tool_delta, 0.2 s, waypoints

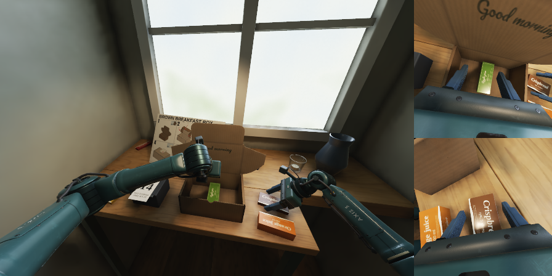R 262 499 399, -57 78 28, 44 0 90, 82. L -1 368 413, 11 78 62, 99 -2 -16, 65. Base. Camera 1430, 0 46 89, 100 0 0

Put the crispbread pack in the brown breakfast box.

R498500503500500500500 L502499496500500500500 B500500500
